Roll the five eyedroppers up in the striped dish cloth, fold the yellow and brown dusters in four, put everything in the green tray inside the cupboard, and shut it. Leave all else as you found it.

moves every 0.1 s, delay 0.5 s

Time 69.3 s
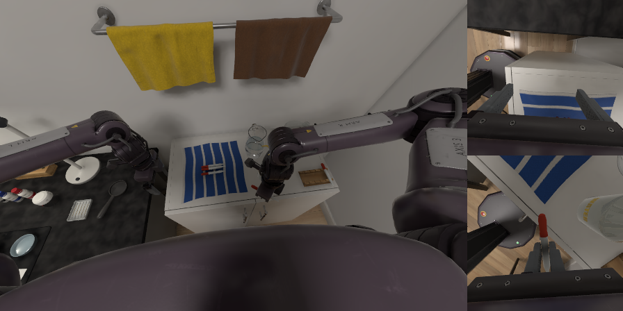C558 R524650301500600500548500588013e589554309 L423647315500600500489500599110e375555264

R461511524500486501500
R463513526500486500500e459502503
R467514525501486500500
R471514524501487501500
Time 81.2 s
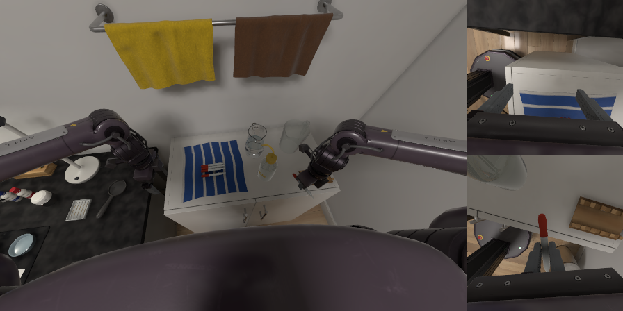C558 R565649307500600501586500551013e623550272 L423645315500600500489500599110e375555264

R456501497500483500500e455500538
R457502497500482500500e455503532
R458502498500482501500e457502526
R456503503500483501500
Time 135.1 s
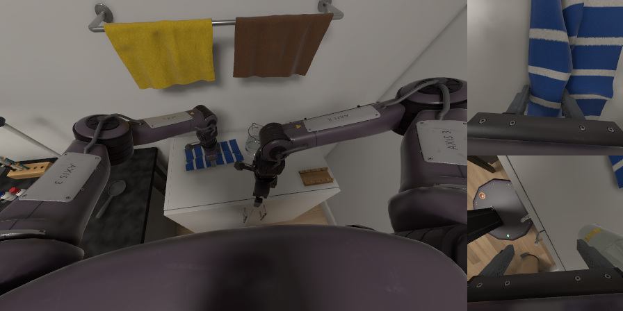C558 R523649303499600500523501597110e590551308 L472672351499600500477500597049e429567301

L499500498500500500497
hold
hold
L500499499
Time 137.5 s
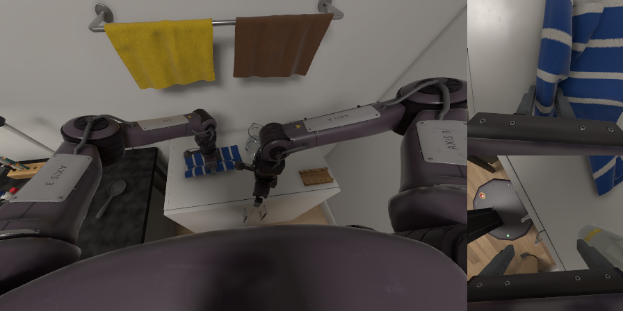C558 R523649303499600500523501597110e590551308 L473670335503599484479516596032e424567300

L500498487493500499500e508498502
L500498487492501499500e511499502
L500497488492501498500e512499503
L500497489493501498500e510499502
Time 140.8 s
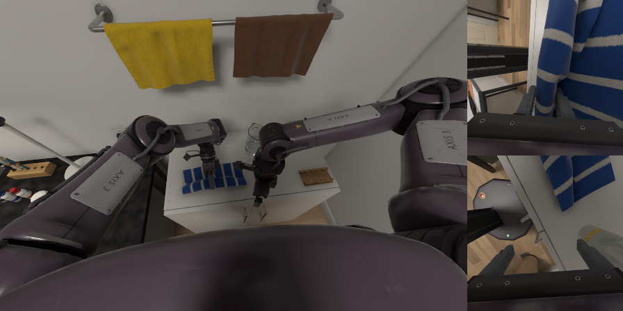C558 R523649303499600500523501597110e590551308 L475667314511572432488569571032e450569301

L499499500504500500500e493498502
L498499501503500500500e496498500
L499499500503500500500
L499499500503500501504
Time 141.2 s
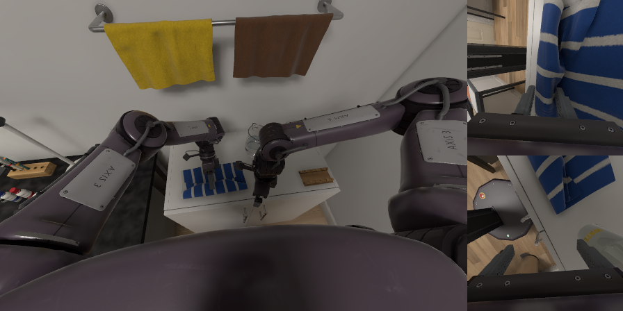C558 R523649303499600500523501597110e590551308 L474667315511575434487566574036e446566302

L499499500503500501500
L499500500503500500500
L498499501503500500500
L498499501503500500504
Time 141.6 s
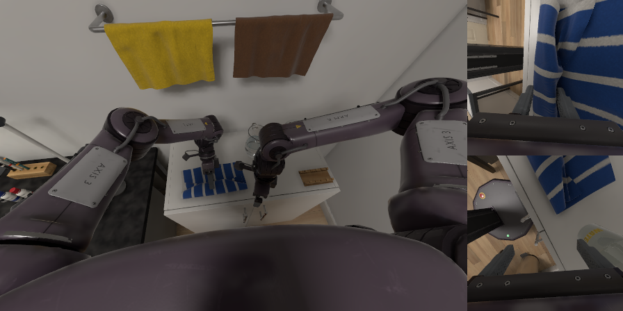C558 R523649303499600500523501597110e590551308 L474667316510578438487562577040e442565303

L499499501503500500500
L499499501504500501504
L499499501504500501500
L499499502504500500505
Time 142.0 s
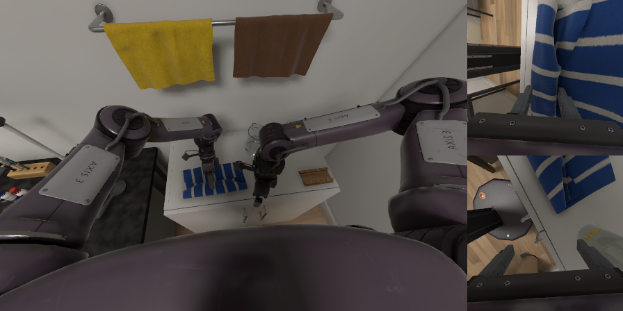C558 R523649303499600500523501597110e590551308 L474667317509581442487559580044e439563303

L499499502504500501500
L499499503505500501504
L499499504505500500500
L498499504504500500504
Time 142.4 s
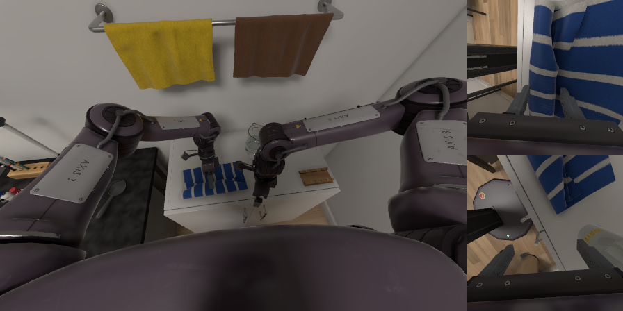C558 R523649303499600500523501597110e590551308 L474667318508584447486554583052e435562303

L498500503504500501500
L499499503505500501505
L499499503505500501500
L499499503505500501504
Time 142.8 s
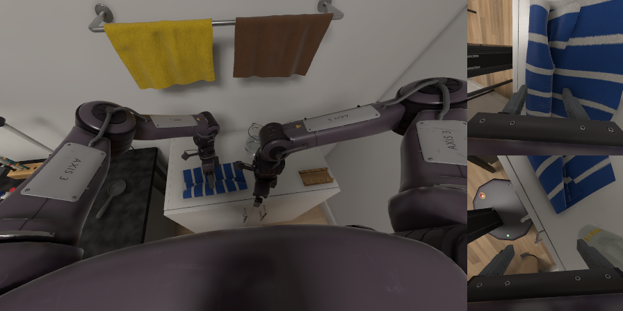C558 R523649303499600500523501597110e590551308 L473667320508587452486549586061e433561303

L499499502505500501500
L499499502505500500504
L498499502504500500500
L499498501504500501504
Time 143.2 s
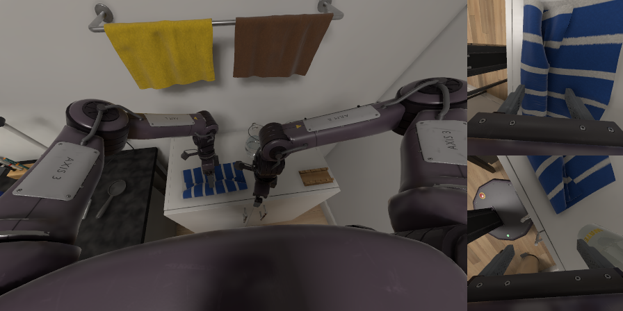C558 R523649303499600500523501597110e590551308 L473667322507591458485542589070e430559303

L499498501506500501500
L499497501507500501503
L499496500507500501500
L499496500508500501503
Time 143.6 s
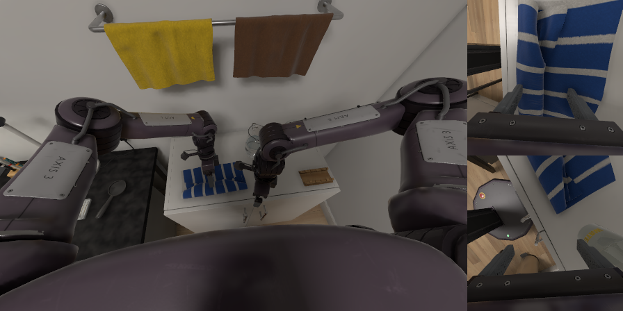C558 R523649303499600500523501597110e590551308 L473667323506593465485536592078e427558303

L499495499508500501500
L499493499508500501500
L500493499507500501500
L500494498506499501500
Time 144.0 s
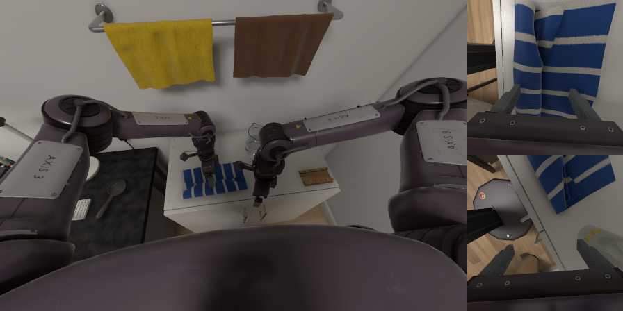C558 R523649303499600500523501597110e590551308 L473666324504596473484527595085e424556302

L500496498504500501500
L500498499501500500503
L500499499500500500500
hold
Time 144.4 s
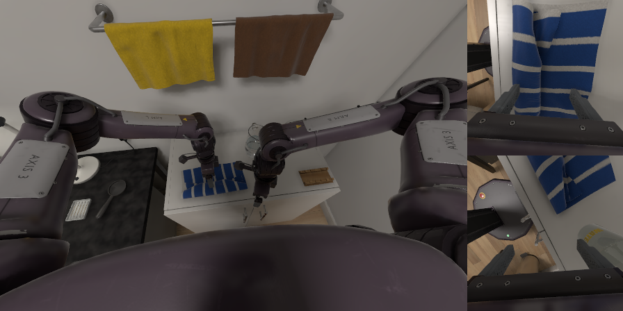C558 R523649303499600500523501597110e590551308 L472664325502599485484515598088e419554301

hold
hold
hold
hold
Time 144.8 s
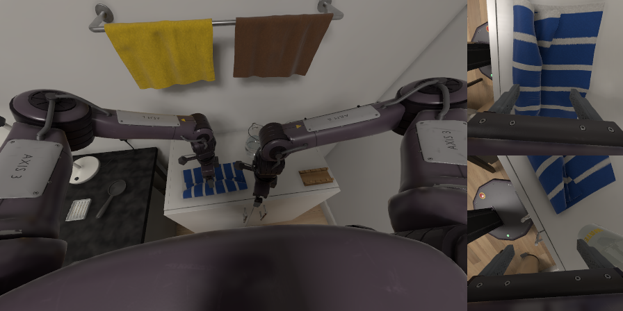C558 R523649304499600500523501597110e590551308 L473662325502599489483511598088e418552301

hold
L500500500
hold
L500500500
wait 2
L501500489502500500497
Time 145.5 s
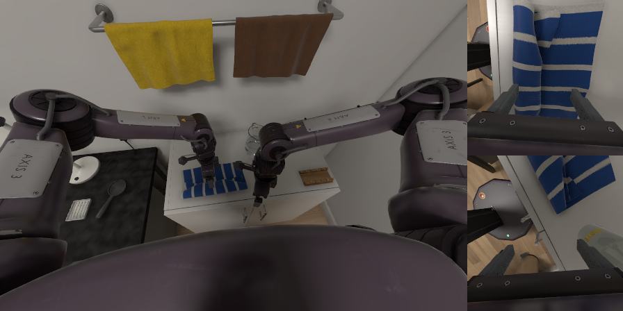C558 R523649304499600500523501597110e590551308 L473662325502599489484511598091e418552301

L502500479504499501500
L502500476506499501500e494498498
L503501479506499501500
L502505486505499501500
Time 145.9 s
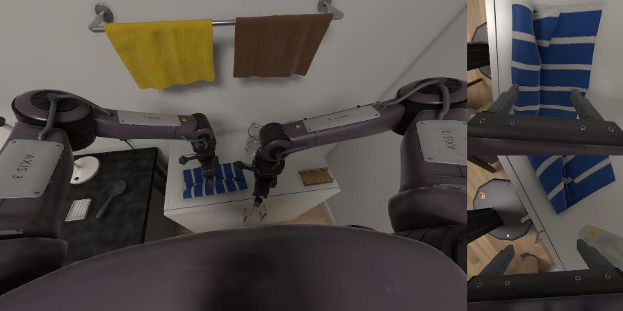C558 R523649303499600500523501597110e590551308 L473663325502599489483511598091e418553301

L500510494503499501497
L499513498501500500500
L499514499500500500497
L500513498
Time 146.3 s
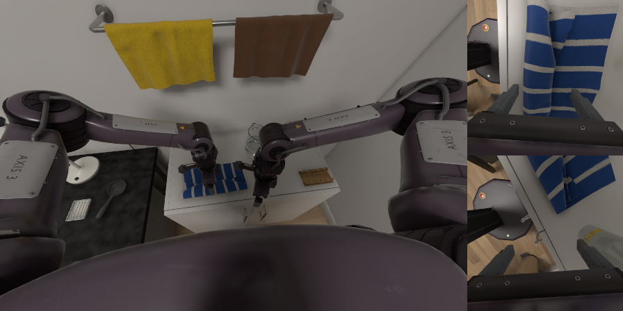C558 R523649304499600500523501597110e590551308 L474663317500600496482504598088e416552300

L500511499
L500506499
hold
hold
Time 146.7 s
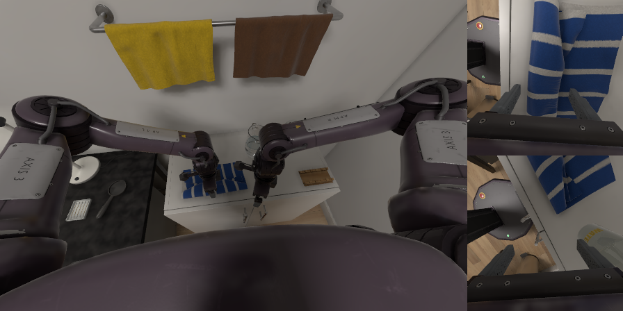C558 R523649304499600500523501597110e590551308 L474668315500600500481500598082e416555300

L499499499500500500497
hold
hold
hold
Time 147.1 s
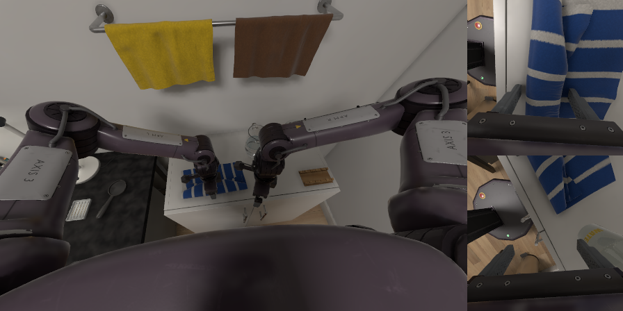C558 R523649304499600500523501597110e590551308 L474672315499600500481500598082e417558300

L500499499500500500497
hold
L500500499500500500497
hold
L500499499500500500497
hold
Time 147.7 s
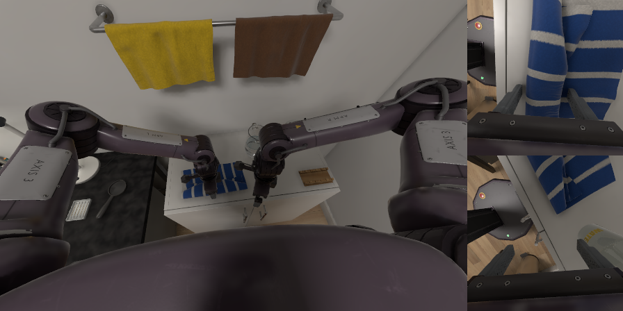C558 R523649304499600500523501597110e590551308 L474672315499600500482500598076e417558300

L500499499501500500497
hold
L499500499500500500497
hold
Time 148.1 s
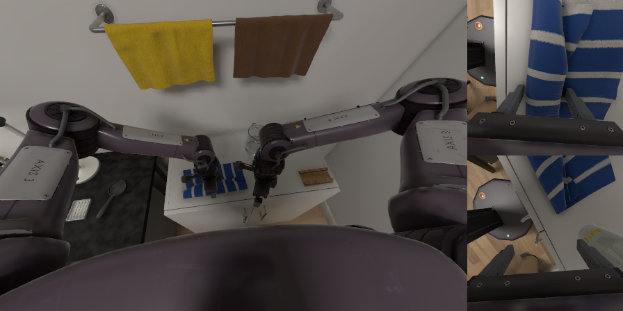C558 R523649304499600500523501597110e590551308 L474672315499600499482500598070e417558300

L499500500500500499497
hold
L500499500500500500497
L500499501
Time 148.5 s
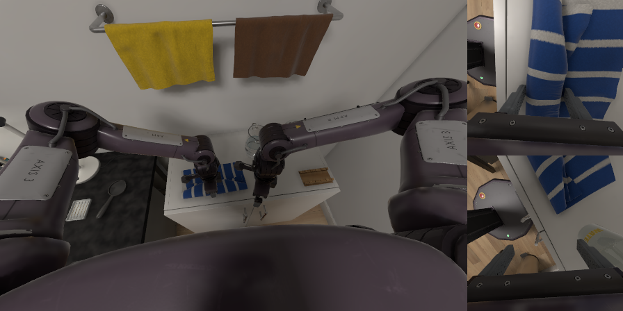C558 R523649304499600500523501597110e590551308 L474672315499600500482500598064e417558300

L500499501500500500497
L499499501
L499499500500500500497
L499499500
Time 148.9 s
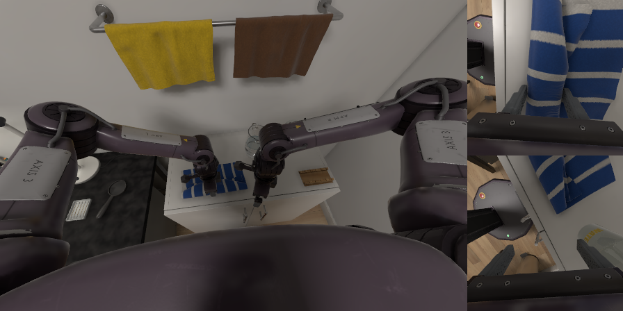C558 R523649304499600500523501597110e590551308 L474672315500600500481500598058e416558300

L500500500500500500497
hold
L500500499500500500497
L499499499
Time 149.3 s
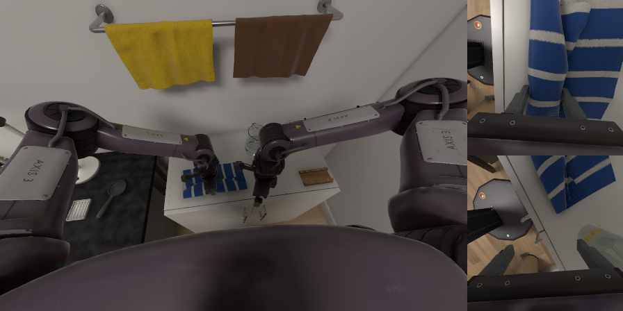C558 R523649304499600500523501597110e590551308 L474672316500600500481500598052e417558300

L499499499501500500497
hold
L500500499500500500497
hold
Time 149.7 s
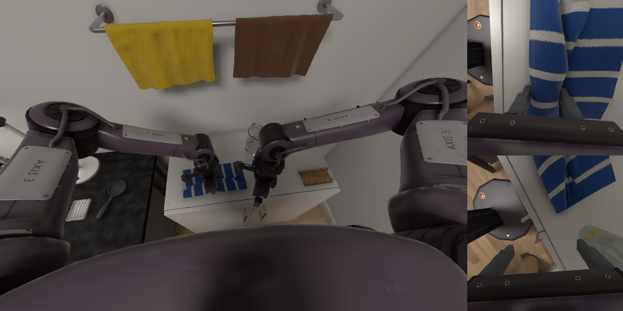C558 R523649304499600500523501597110e590551308 L474672316500600499481501598046e417558300

hold
hold
hold
L499499499500500500508
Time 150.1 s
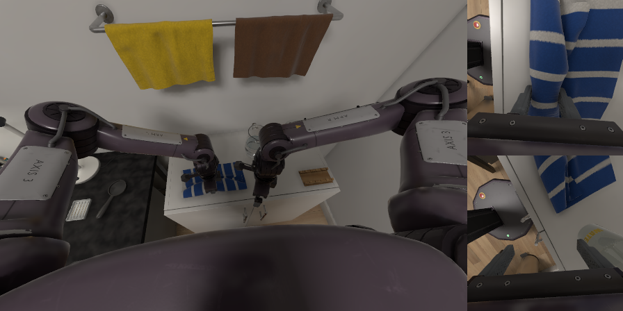C558 R523649304499600500523501597110e590551308 L474672316500600500481500598040e417558300

hold
hold
hold
hold
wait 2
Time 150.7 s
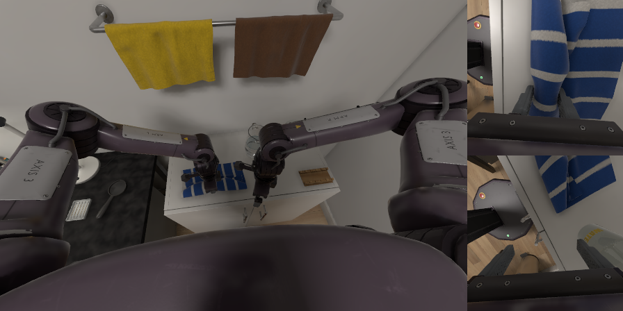C558 R523649304499600500523501597110e590551308 L474672316500600500481500598040e417558300

hold
hold
hold
hold
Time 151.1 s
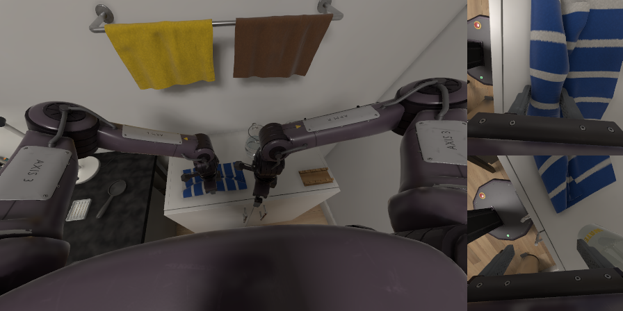C558 R523649304499600500523501597110e590551308 L474672316500600500481500598048e417558300

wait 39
L500500499500500500508
hold
hold
hold
hold
hold
R497500499501499500493 L499494499
R492500500501497500500 L499486499
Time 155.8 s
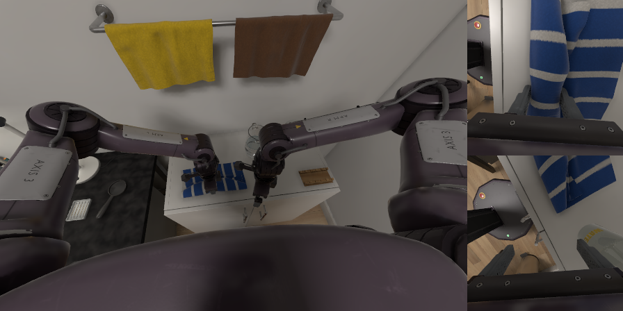C558 R523649304499600500523501597110e590551308 L474672316500600500481500598048e417558300

R488501501500495500500 L499480499e496485500
R487501501500493500500 L499478499500500500503
R485502502500493500500 L499480499
R483502503500493500493 L499484499
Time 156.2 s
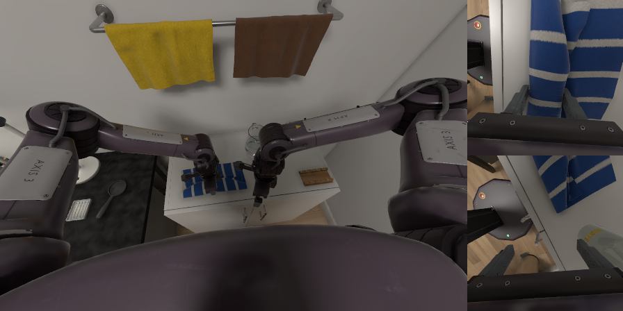C558 R522649304499600500523500597110e590551308 L474672316500600500481500598056e417558300

R479503506500492500500 L494489502500500500497
R472505511500492500493 L486492507
R468508515500492500500 L477494511500499500497
R468509518501491500493 L470495514
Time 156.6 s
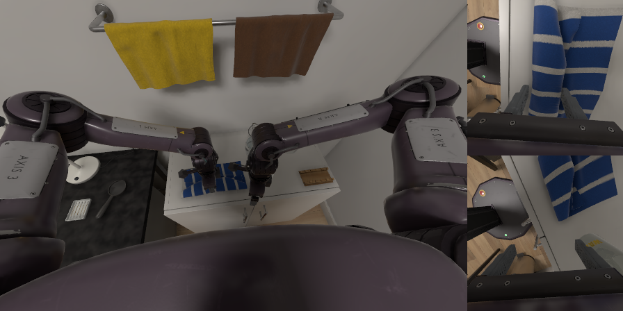C558 R518650304499600500515500599103e586551310 L474663316500600500482500598056e415553300

R472510522501491500500e470502506 L469496517500499500497
R480511526500492500493 L472497519
R488513531500494500500 L477501518500499500497
R494515533500497501493 L484507516e499500500
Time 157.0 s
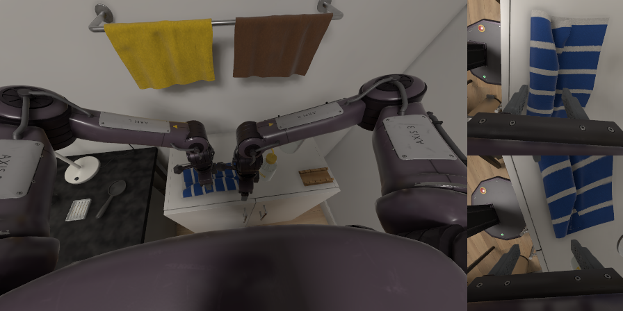C558 R507652309500600499503501600089e575553314 L469659318500600500481500598057e412549299

R496515534501499501500 L489512514
R497515534501499500493 L491515514501499500497
R496515532 L492516512
R496513528500500500493 L493515510
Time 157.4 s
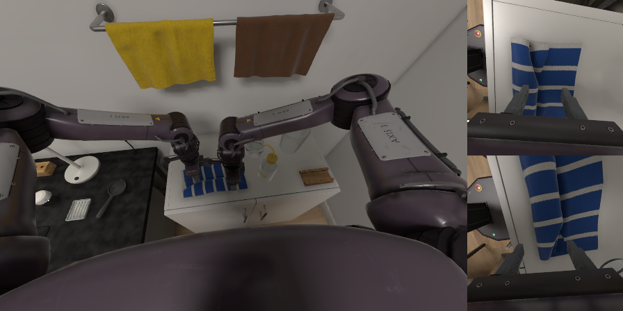C558 R497657320500600499490501600075e564555317 L457657326500600500480500598056e405547295

R498510522 L496513508
R499507516501500501493 L498509506500500501497
R500504509 L500505503
R501501503501500500493 L500501500500500500497
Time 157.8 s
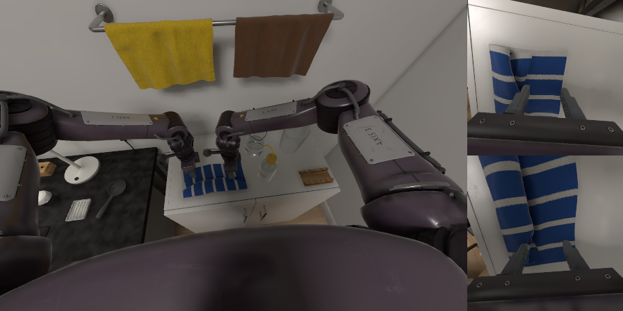C558 R494664335500600500488500599061e557558317 L451664333500600500478500598053e405549295

L500499499
R501499499500500500493 L500499499501500500497
hold
R501499499500500500493 L501499499500500500497
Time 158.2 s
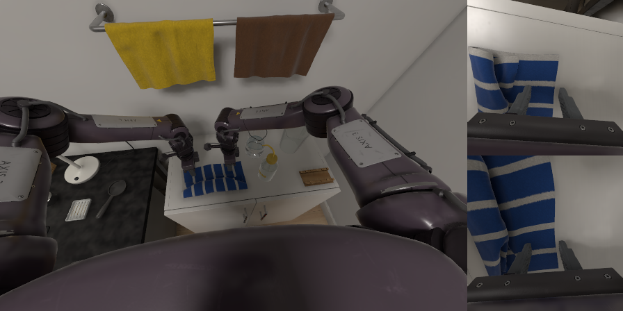C558 R493669344499600500488500599047e551562316 L450669337500600499478500598047e408553296

L501499499
L501499499500500500497
R501499499
L500499499500500500497
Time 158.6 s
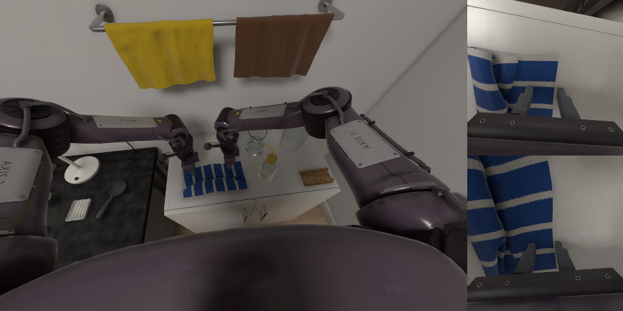C558 R493669345500600500488500599033e551562316 L450669337500600500478500598041e408553296

hold
R501499499500500500497 L500499499500500500497
hold
L501499499500500500497
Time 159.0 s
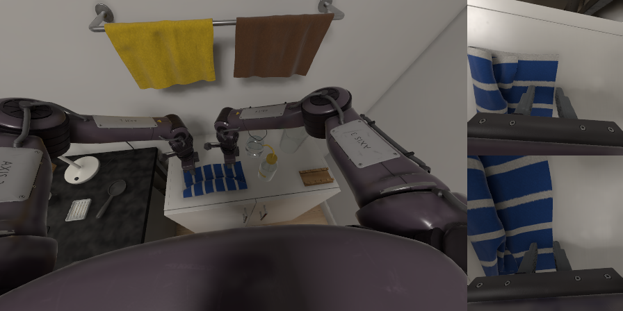C558 R493669345500600500487500599026e551562316 L450669337500600500478500598035e408553296

hold
hold
hold
hold
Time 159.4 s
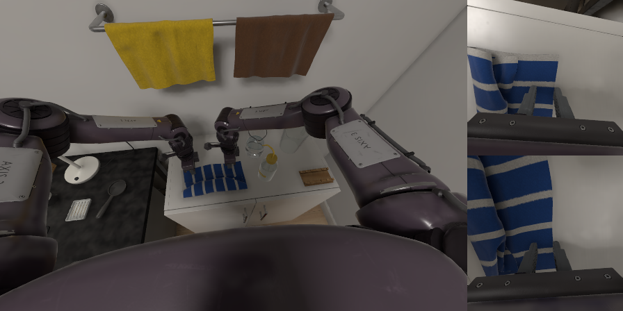C558 R493669345500600500487500599026e551562316 L450669337500600500478500598029e408553296

R501502498 L500502499
R501505498 L500505499500500500497
R501506498 L501506499
R501505498 L501506498
R501505498 L501505498
R501504498 L500504499
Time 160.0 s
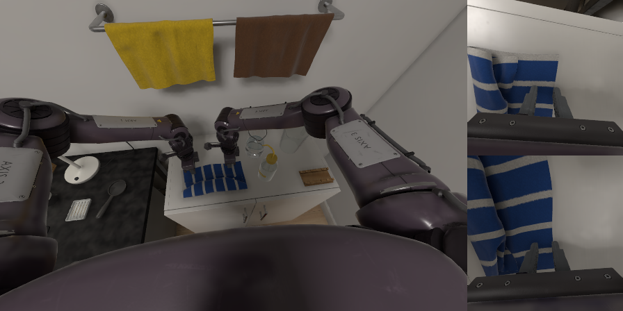C558 R493669345500600500487500599023e551562316 L450669337500600500478500598026e408553296

R500502498 L500502499
hold
hold
hold
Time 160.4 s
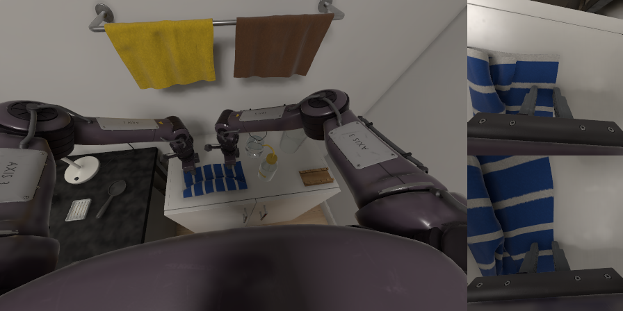C558 R493672344500600500487500599023e550563316 L450672337500600499479501598026e408555296

hold
hold
R501501498500500500496e497499500 L500502498500500500496
R501501497500500500493e498498500 L500502497500500500493
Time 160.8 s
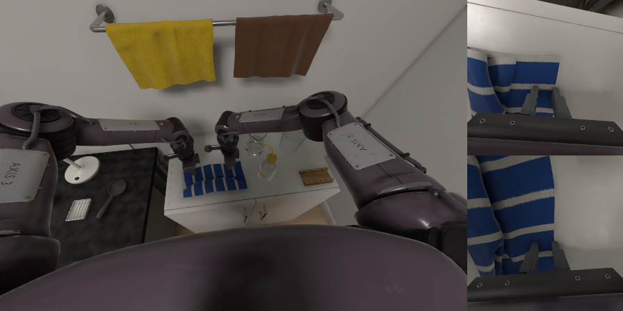C558 R493673345500600500487500599023e550564316 L450673337500600500479500598023e408556297

R501501496 L501502496
R501501495 L501502495500500501493
R502501495500500500493 L501502494499500500493
R502501495 L501502493499500500495
R502501495499500500497 L501502494500500500497
L500502495500500500497
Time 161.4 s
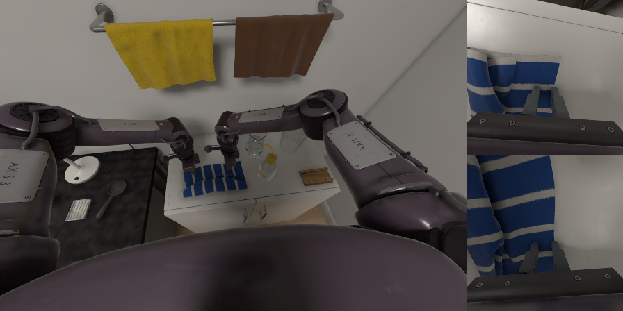C558 R493672344500600500487500599017e550563316 L450672337500600500478500598016e408555296

R501501497500500500497
L500502497
L500502497499500500497
hold
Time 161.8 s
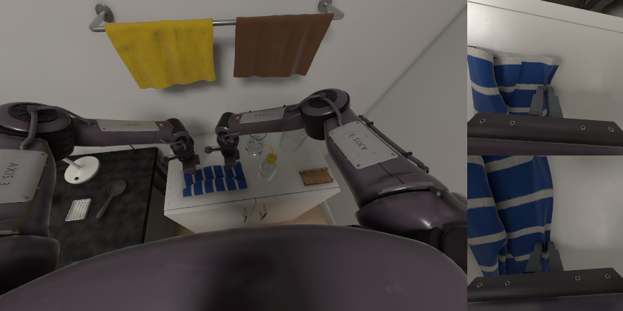C558 R493672343500600500487500599004e551563316 L450672335500600500478500598003e408555296

hold
R501494497501500500500 L500495496501501501500
R501487496503500500500 L500488496503502501500
R502483496505500501500 L501483496504502501500e489497494
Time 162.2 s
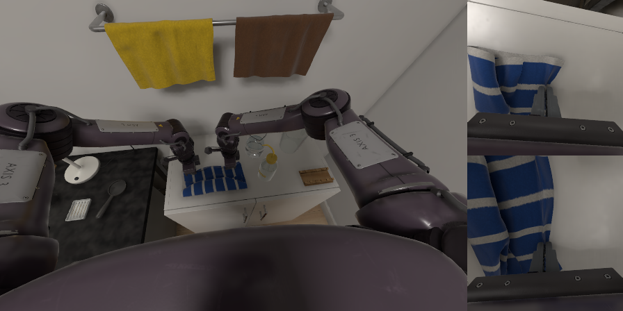C558 R493672342500600500487500599002e551563316 L450672335500600501478499598002e407555296

R502483494505500501500 L501483494505502501500e489496494
R502485494505500500500 L501485493505501501500e493494496
R501487493505500500500 L501486494506500501500
R501489492506500501500 L502489492506500501500
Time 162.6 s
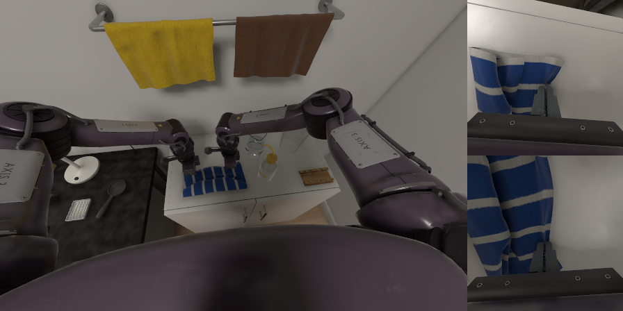C558 R493671341500600502487498599002e552562316 L450671334499600502480498598002e407555295

R501490490506500501500 L502490491506500501500
R502490489506500501500 L502490489506500502500
R502491489506500501500 L502491488505500502500
R502494489506500500500 L502493489505500501500
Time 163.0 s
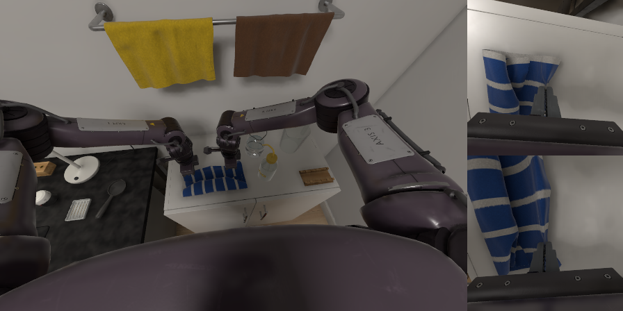C558 R494664339499600509487491599002e556558317 L451664332498600509482491598002e402552293

R502496489506500500500 L501495489506500501500
R502496489506500501500 L501497489506500501500
R502496489506500501500 L502497489506500501500
R502497488505500501500e498497500 L502497488506500501500
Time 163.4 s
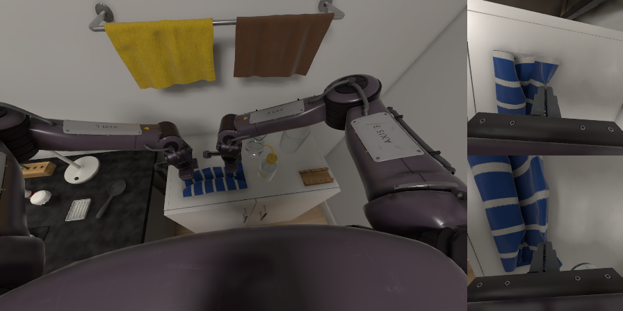C558 R494660335497598518487481597002e560555317 L451660328496598518482482597002e398549290

R502498487505500500500 L502497488506500501500
R502498488506500500500 L501497488506500502500
R502498488506500501500 L501498488506500502500
R502499488506500501500 L502499488506500501500
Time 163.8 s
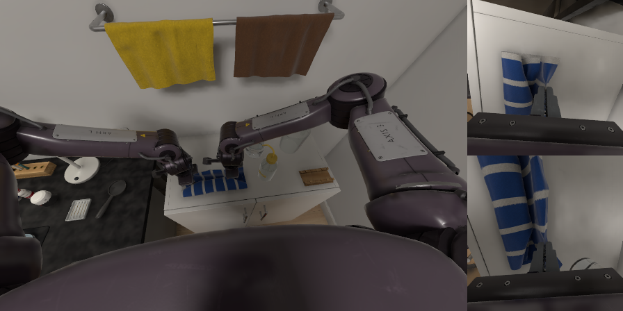C558 R495658331496596527488472595002e562554317 L452658324495596526482473595002e396549289

R502500488506500501500 L502500488506500501500
R501501487506500501500 L502501487506500501500e497514496
R502502487506500500500 L502502487506500501500
R502504487506500500500 L502504487506500501500
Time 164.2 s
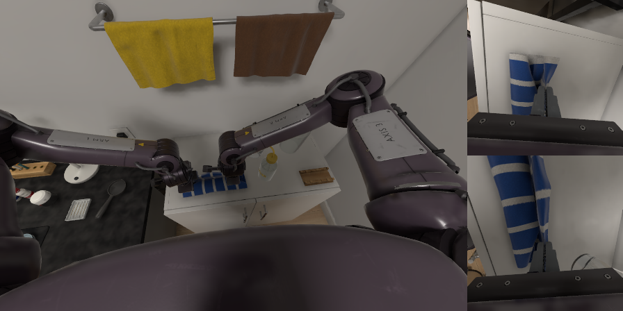C558 R496656326496594535488465593002e561553317 L452656319493593535483464592002e395549288

R502505487506500501500 L502505487506500501500
R502505488506500501500 L502505488506500502500
R502505488506500501500 L503505488506500502500
R502507489506500500500 L502506489506500501500
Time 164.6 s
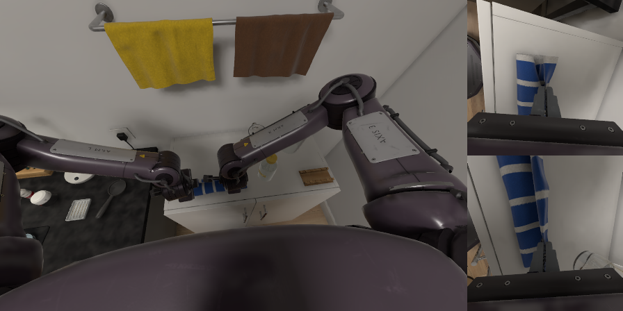C558 R496657321495590543488456589002e558555317 L453657314492590543483456588002e394553287

R502507490507500500500 L502506490506500501500
R501507490507501501500 L502507490506500501500
R502507491506501501500 L501508491506500501500
R502508492506500500500 L502508492506500501500
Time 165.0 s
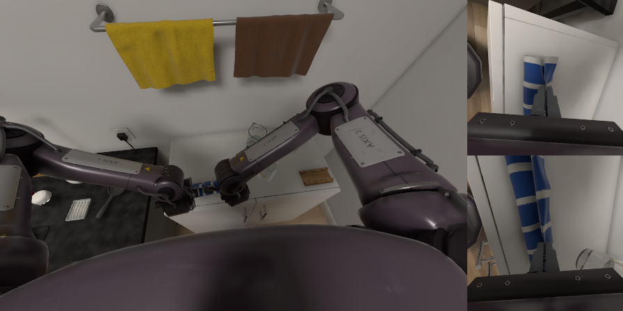C558 R496660316494586551489448585002e554559317 L453660309490585551484448584002e395558288

R501508492506500500500e483515494 L502508492505500501500
R501508492505500501500e479507494 L502508493505500501500
R501506493504500501500e477500495 L501506494505500501500
R501503497503500500500e485498498 L501503496
